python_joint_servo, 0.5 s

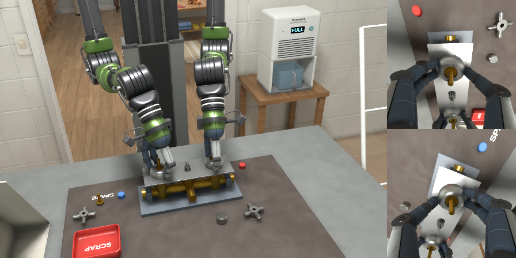R joints -15 11 97 8 -69 169, 576 -75 119, 0 1 -100, -90 -44 0, 43, tips 0 -31 145, 12 30 147, -12 29 147. L joints -18 11 97 -7 -69 -169, 577 72 119, 0 -1 -100, 99 -13 0, 45, tips 0 31 145, 12 -31 146, -12 -31 146. Torso joints 790. Base. Camera 1346 -131 693, -84 17 -51, 22 98 -4
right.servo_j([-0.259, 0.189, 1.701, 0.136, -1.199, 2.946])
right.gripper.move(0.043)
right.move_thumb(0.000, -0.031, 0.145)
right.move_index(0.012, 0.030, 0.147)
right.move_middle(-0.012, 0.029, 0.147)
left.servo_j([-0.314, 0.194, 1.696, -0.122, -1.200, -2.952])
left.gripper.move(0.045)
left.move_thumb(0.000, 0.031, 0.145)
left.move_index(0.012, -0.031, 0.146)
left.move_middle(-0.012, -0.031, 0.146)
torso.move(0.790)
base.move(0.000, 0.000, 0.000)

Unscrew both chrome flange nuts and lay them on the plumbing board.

right.servo_j([-0.193, 0.229, 1.647, 0.462, -1.348, 2.416])
right.gripper.move(0.027)
right.move_thumb(0.000, -0.016, 0.142)
right.move_index(0.012, 0.017, 0.144)
right.move_middle(-0.012, 0.019, 0.144)
left.servo_j([-0.383, 0.232, 1.646, -0.455, -1.344, -2.418])
left.gripper.move(0.026)
left.move_thumb(0.000, 0.018, 0.142)
left.move_index(0.012, -0.019, 0.144)
left.move_middle(-0.012, -0.019, 0.144)
